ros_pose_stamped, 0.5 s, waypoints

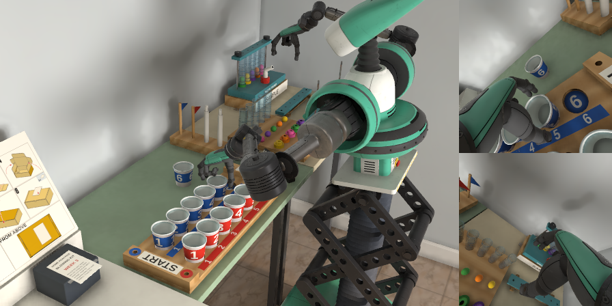R 491 -422 308, 6 0 -100, 100 0 6, 82, tips 15 -1 124, 24 95 125, 6 95 126, -10 41 66, -22 39 60. L 423 218 82, 3 3 -100, -100 0 -3, 82, tips 15 2 125, 24 -95 126, 6 -95 126, -10 -40 66, -22 -39 60. Base. Camera -322 1481 998, 42 -76 -49, -87 -50 2
right_pose: {position: {x: 0.4912, y: -0.4222, z: 0.3085}, orientation: {x: 0.706, y: 0.708, z: 0.019, w: 0.022}}
right_gripper: {position: 0.0817}
right_thumb: {thumb_x: 0.0150, thumb_y: -0.0014, thumb_z: 0.1242}
right_index: {index_x: 0.0238, index_y: 0.0955, index_z: 0.1252}
right_middle: {middle_x: 0.0062, middle_y: 0.0950, middle_z: 0.1257}
right_ring: {ring_x: -0.0097, ring_y: 0.0406, ring_z: 0.0659}
right_little: {little_x: -0.0216, little_y: 0.0394, little_z: 0.0595}
left_pose: {position: {x: 0.4229, y: 0.2175, z: 0.0818}, orientation: {x: -0.708, y: 0.706, z: -0.001, w: 0.019}}
left_gripper: {position: 0.0817}
left_thumb: {thumb_x: 0.0152, thumb_y: 0.0016, thumb_z: 0.1245}
left_index: {index_x: 0.0239, index_y: -0.0949, index_z: 0.1256}
left_middle: {middle_x: 0.0059, middle_y: -0.0954, middle_z: 0.1258}
left_ring: {ring_x: -0.0098, ring_y: -0.0403, ring_z: 0.0656}
left_little: {little_x: -0.0216, little_y: -0.0392, little_z: 0.0596}
base: {forward: 0.0000, left: 0.0000, turn_left: 0.000}

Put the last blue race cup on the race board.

right_pose: {position: {x: 0.4911, y: -0.4225, z: 0.3084}, orientation: {x: 0.706, y: 0.708, z: 0.019, w: 0.022}}
right_gripper: {position: 0.0821}
right_thumb: {thumb_x: 0.0149, thumb_y: -0.0014, thumb_z: 0.1241}
right_index: {index_x: 0.0238, index_y: 0.0953, index_z: 0.1258}
right_middle: {middle_x: 0.0062, middle_y: 0.0952, middle_z: 0.1257}
right_ring: {ring_x: -0.0097, ring_y: 0.0406, ring_z: 0.0655}
right_little: {little_x: -0.0215, little_y: 0.0394, little_z: 0.0596}
left_pose: {position: {x: 0.4792, y: 0.2056, z: 0.1085}, orientation: {x: -0.708, y: 0.706, z: 0.001, w: 0.013}}
left_gripper: {position: 0.0820}
left_thumb: {thumb_x: 0.0154, thumb_y: 0.0015, thumb_z: 0.1245}
left_index: {index_x: 0.0238, index_y: -0.0951, index_z: 0.1256}
left_middle: {middle_x: 0.0059, middle_y: -0.0956, middle_z: 0.1258}
left_ring: {ring_x: -0.0099, ring_y: -0.0400, ring_z: 0.0655}
left_little: {little_x: -0.0215, little_y: -0.0387, little_z: 0.0595}
